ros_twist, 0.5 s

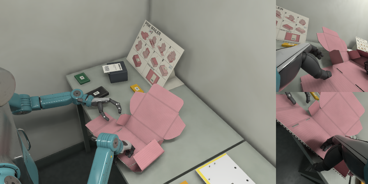R 498 -73 22, -13 -3 -99, 95 28 -14, 62, tips 15 8 124, 21 85 125, 4 85 125. L 576 182 36, 17 -87 -45, -97 -6 -24, 60, tips 15 -9 124, 21 -84 125, 4 -84 125. Base. Camera 224 -706 1037, 37 65 -66, 87 -49 0

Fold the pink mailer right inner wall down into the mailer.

right_twist: {linear: {x: 0.003, y: -0.007, z: 0.004}, angular: {x: -0.03, y: 0.09, z: 0.18}}
right_gripper: {position: 0.062}
right_thumb: {thumb_x: 0.000, thumb_y: 0.000, thumb_z: 0.000}
right_index: {index_x: 0.002, index_y: 0.001, index_z: 0.000}
right_middle: {middle_x: 0.002, middle_y: 0.001, middle_z: 0.000}
left_twist: {linear: {x: -0.009, y: 0.009, z: 0.010}, angular: {x: 0.07, y: 0.11, z: 0.16}}
left_gripper: {position: 0.060}
left_thumb: {thumb_x: 0.000, thumb_y: 0.000, thumb_z: 0.000}
left_index: {index_x: 0.000, index_y: 0.000, index_z: 0.000}
left_middle: {middle_x: 0.000, middle_y: 0.000, middle_z: 0.000}
cmd_vel: {linear: {x: 0.000, y: 0.000}, angular: {z: 0.000}}
